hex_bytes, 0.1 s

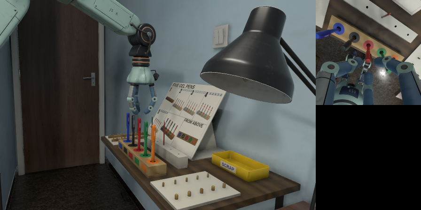R -59 128 821, -1 100 1, 43 1 -90, 26, tips 0 -21 146, 19 11 146, -18 10 146. Base. Camera 309, 0 13 99, 100 -2 0

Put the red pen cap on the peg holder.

7F680C88B800800800CF6800800800800800800800800800800800800
